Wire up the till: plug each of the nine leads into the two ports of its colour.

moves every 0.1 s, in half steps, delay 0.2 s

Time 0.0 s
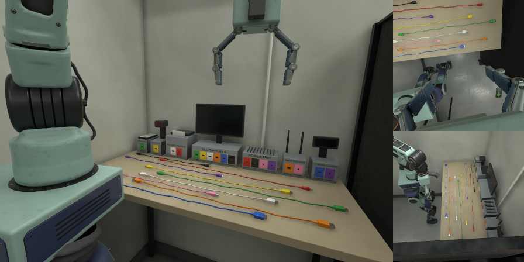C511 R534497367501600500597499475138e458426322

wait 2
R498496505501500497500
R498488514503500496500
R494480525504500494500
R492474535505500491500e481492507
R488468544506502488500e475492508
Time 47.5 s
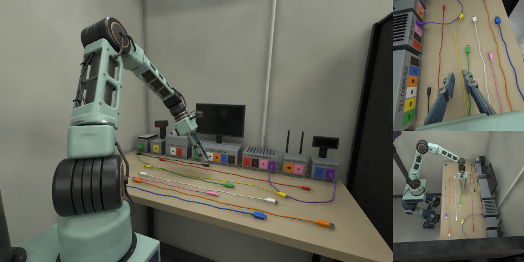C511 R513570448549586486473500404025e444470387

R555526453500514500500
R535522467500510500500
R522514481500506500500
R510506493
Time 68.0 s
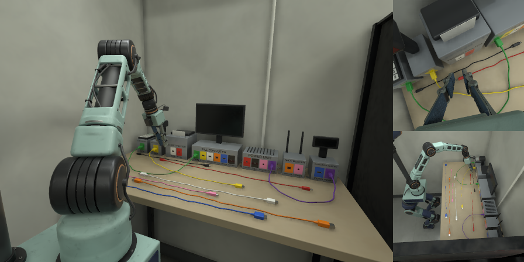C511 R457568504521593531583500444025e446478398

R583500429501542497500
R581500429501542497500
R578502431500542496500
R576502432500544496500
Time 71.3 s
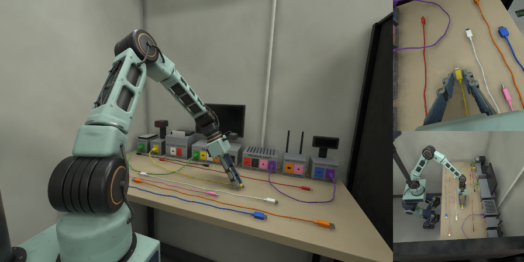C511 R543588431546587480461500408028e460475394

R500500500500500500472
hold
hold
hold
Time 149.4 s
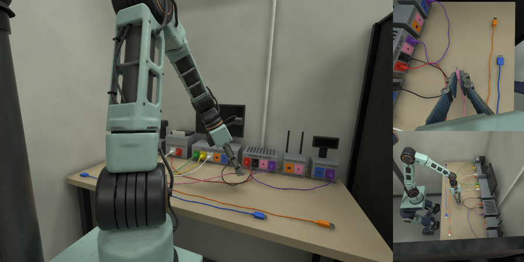C511 R544571423549587504508500400011e476460356

R589500519502450499500
R587500518502452499500
R583498515502456499500
R581500516500458500500
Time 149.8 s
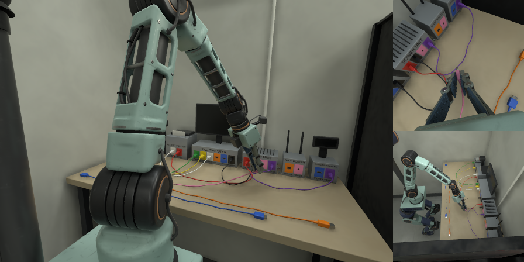C511 R564571427544587522545500410011e485461356

R587500518500456500500
R598502519502452499500
R606504522502452499500
R606512526502456499500
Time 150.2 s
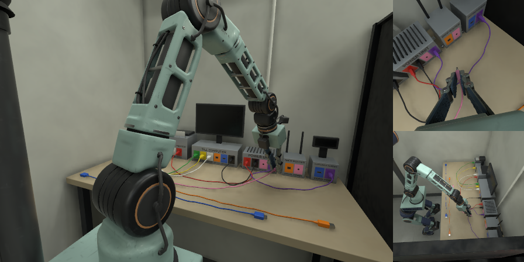C511 R582571431535587534570500429011e501464356

R595526532502462499500
R572540534502472499500
R545542534501484497500
R524528531
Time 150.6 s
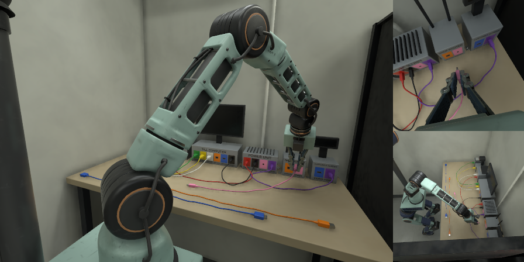C511 R604573436521587544589501455011e525476356

R511512523
R503502512
hold
hold
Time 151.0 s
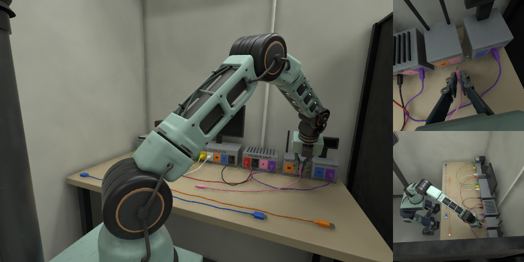C511 R611579442519587546592500462011e534484360

hold
hold
R502500504
R505498511
R509500518
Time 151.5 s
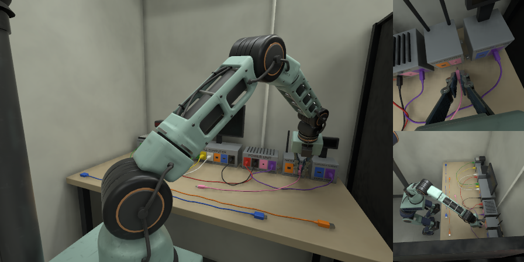C511 R611579443519587546592500461011e534485361

R510500522
R508500521
R506498517
R506498517502500499500
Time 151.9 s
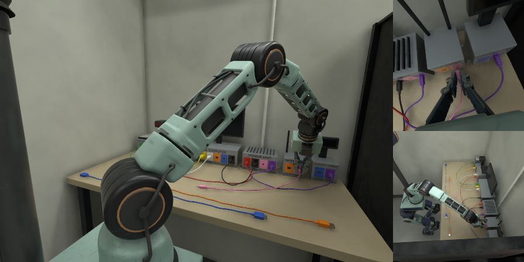C511 R613579446519587546592500462011e535487363

R506498522504500498500
R507498523505500497500
R507498528507500497500
R504496522
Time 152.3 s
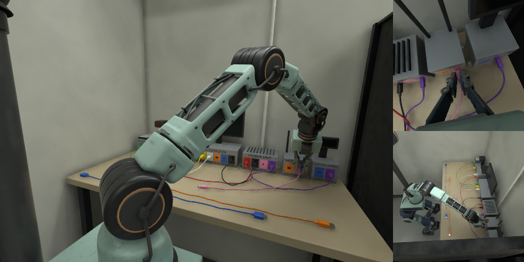C511 R614579448518587545592501461011e536489365

R504496522
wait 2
R503498514503500496500
R501498506
R498498501502500499500
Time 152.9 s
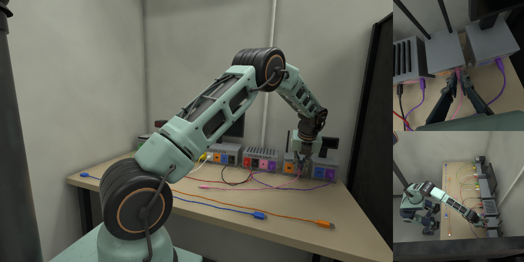C511 R614579449519587546592501462011e536490365

R499498498
R499498498500500500500
hold
hold
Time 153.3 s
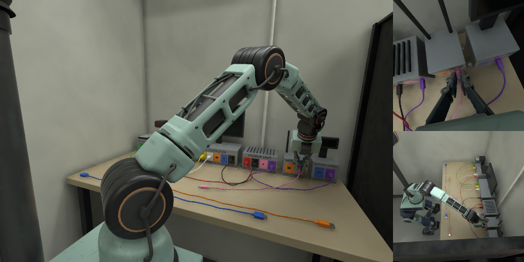C511 R614579449519587546592500462011e536489365

R499500498500500500510
R499498498500500500508
hold
R500500500
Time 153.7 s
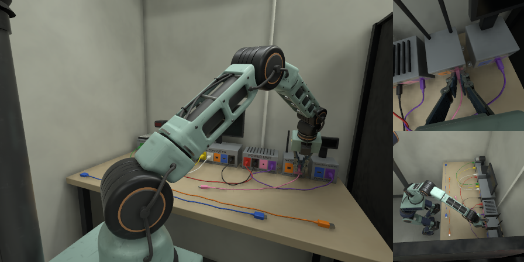C511 R614579448519587546592500461013e535489365

hold
hold
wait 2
R498488496
R493472490500498500500
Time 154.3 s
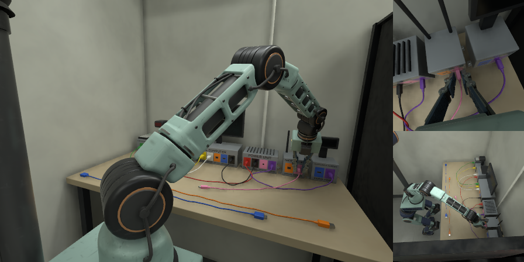C511 R614579448519587546592500461019e535488365

R475456481500492500500
R455450475500484500500
R426464476500470500500
R407486483499460503500
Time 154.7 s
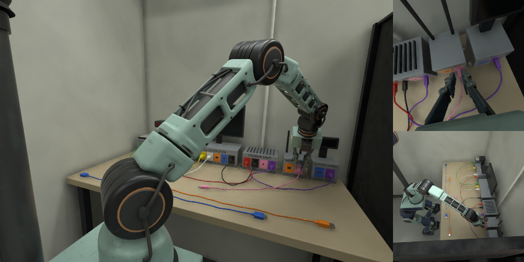C511 R612574446518587547593500464019e533485362

R406500485499454503500
R411500485499450503500
R413500485501448502500
R417500485500448500500
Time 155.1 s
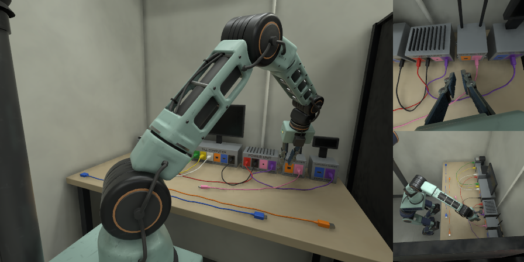C511 R594569442505587550599500490019e528477353

R421502483498448501500
R422502482499448503500
R425502483499448503500
R428502484499448503500
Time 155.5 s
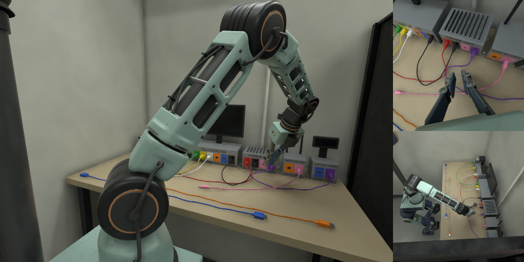C511 R576569439487587548596499528019e527474348

R423502484499448503500
R425500483500448500500
R423500484500448500500
R421500483499450503500
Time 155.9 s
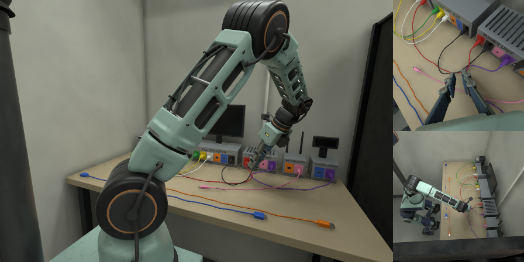C511 R559569435469587539578500563019e527474346

R417502485499450503500
R416506483500450500500e496500506
R411514481500452500500e495498507
R411518481498456501500e494498510
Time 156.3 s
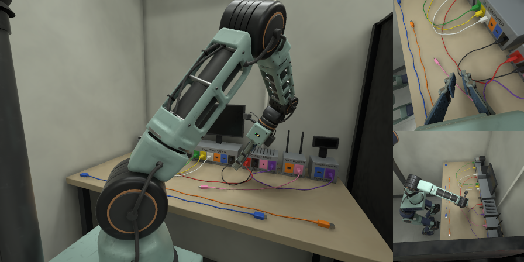C511 R542569431456587525549500587019e526474347

R421522485498466501500e493498512
R436524487501474502500
R455520490501482502500
R472514493500490500500
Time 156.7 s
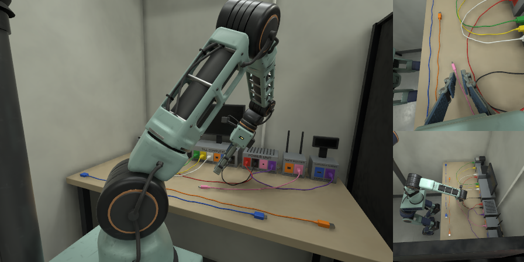C511 R523573427451587509519500598019e525473349

R489508496
hold
hold
hold
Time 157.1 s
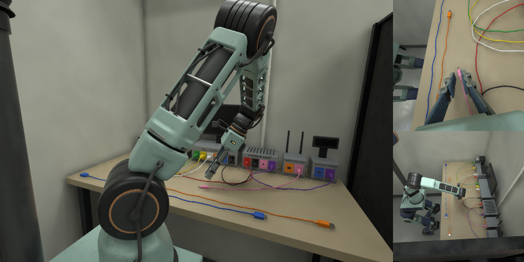C511 R516576426451587505510500600019e524473350

R496508502498500501503
R492520502
R488532503500498500500
R488540503
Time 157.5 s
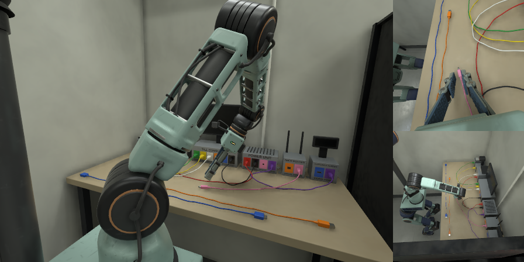C511 R516578426450587505510500600021e524473350

R490538503
R494530501
R496520500
R497512499
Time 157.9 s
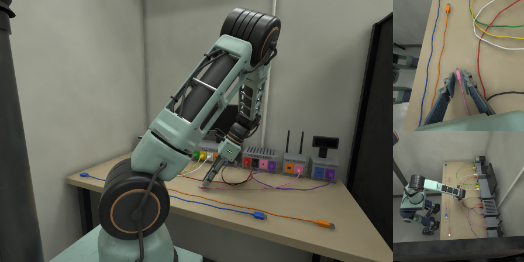C511 R513585427450586504509500600022e527476353

hold
R500502500
hold
hold
R502500499500500500478
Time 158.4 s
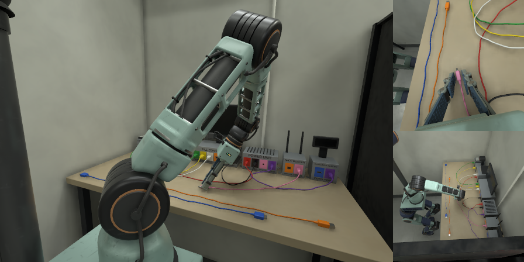C511 R513587426450587505509500600022e528477354

hold
R503498501
hold
hold
hold
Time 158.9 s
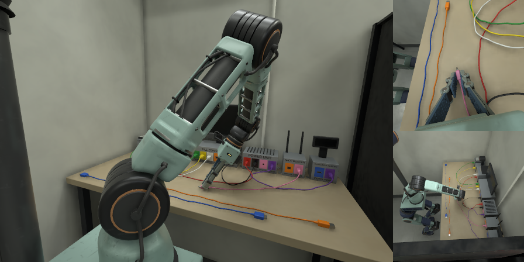C511 R513587426450587505509500600011e528477354

R500488500
R500472500500502500500
R508450503500510500500
R519436506500522500500
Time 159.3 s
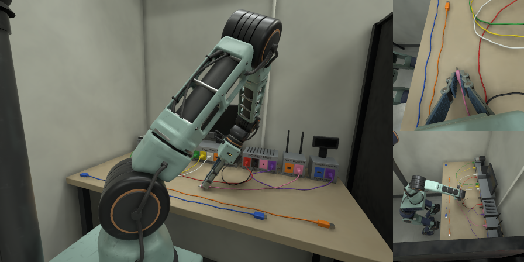C511 R513586427450587505509500600011e528477353

R539446517500534500500
R557462526500544500500
R564480527499548503500
R564488527500552500500
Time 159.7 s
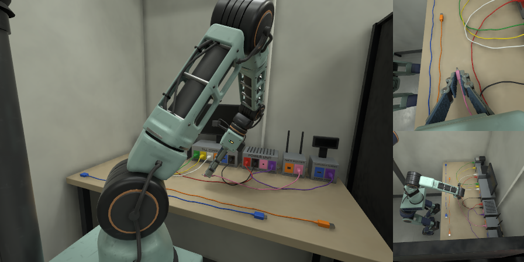C511 R518575428452587512525500597011e522471349

R559492525500552500500
R555494522502550499500
R554496520501550497500
R553496519499552498500
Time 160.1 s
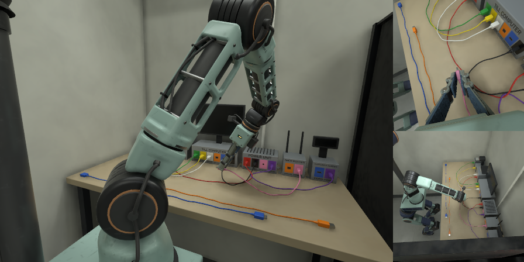C511 R531571434459586529559501581011e521470346

R550496520500552500500
R552498519500552500500
R553500517499550498500
R553500519501550497500
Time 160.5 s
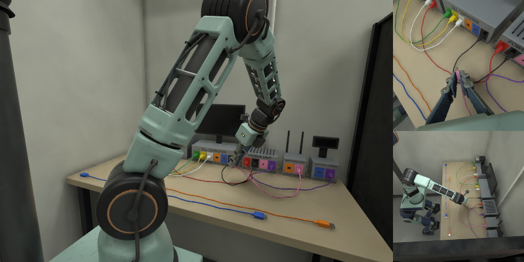C511 R543570439473587542585501553011e518468345

R553500519501550497500
R556500519499552498500
R560500522500552500500
R563502525500550500500
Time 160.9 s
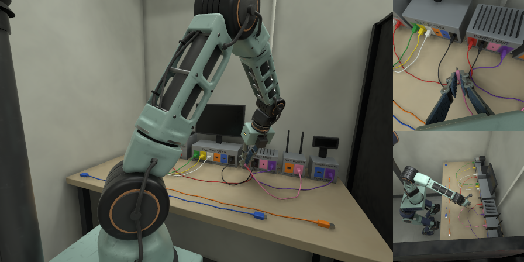C511 R555570442491587549598500517011e514467347

R563512529499548498500
R561524535501546497500
R550536538501536497500
R535538536499522498500
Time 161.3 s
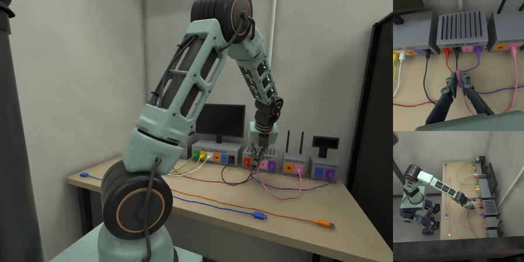C511 R568571448509587549598501480011e513468354

R521526530500512500500
R513514523
R507504510
hold
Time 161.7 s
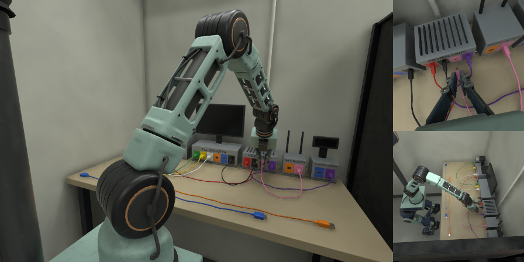C511 R576579456519587546592500462011e516473364

hold
hold
R503498505
R503498512
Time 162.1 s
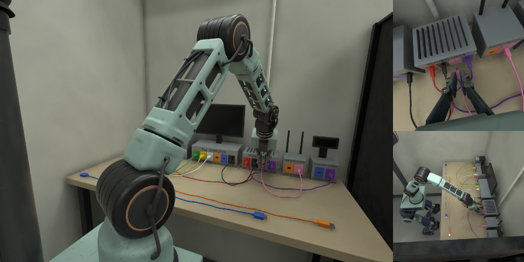C511 R577579457519587546592500461011e516474365

R507500519
R509500522
R509498522501500497500
R507500519
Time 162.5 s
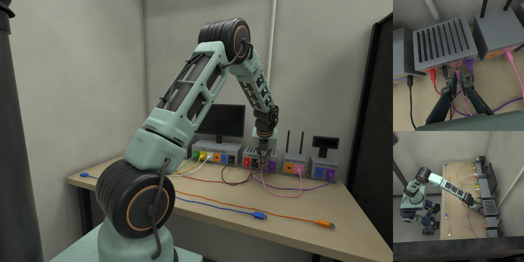C511 R578579460519587546592501462011e517475367

R506498517
R506496522504498498500
R508496525505500497500
R508496530507500497500
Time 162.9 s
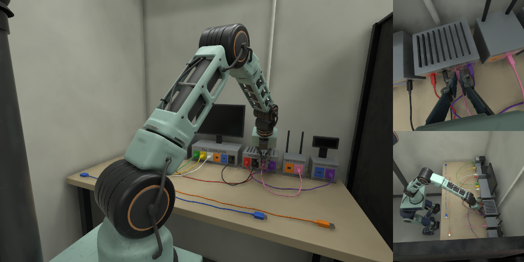C511 R579579462519587545592500462011e518477370

hold
hold
R503496514
R501496506504500498500
